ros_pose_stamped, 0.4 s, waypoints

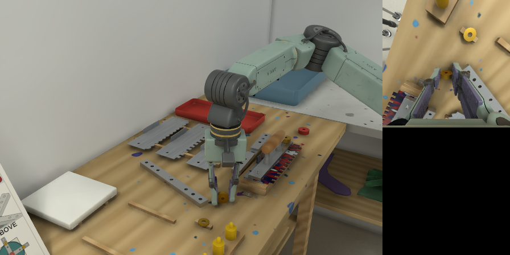R 554 312 850, 0 0 -100, 70 71 0, 25. Base. Camera 67 890 1366, 65 -63 -43, -70 -71 0
pose: {position: {x: 0.5537, y: 0.3121, z: 0.8499}, orientation: {x: 0.380, y: 0.925, z: -0.001, w: 0.000}}
gripper: {position: 0.0251}
base: {forward: 0.0000, left: 0.0000, turn_left: 0.000}

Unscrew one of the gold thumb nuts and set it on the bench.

pose: {position: {x: 0.5537, y: 0.3121, z: 0.8579}, orientation: {x: 0.378, y: 0.926, z: -0.003, w: -0.001}}
gripper: {position: 0.0002}
base: {forward: -0.0002, left: 0.0000, turn_left: 0.000}
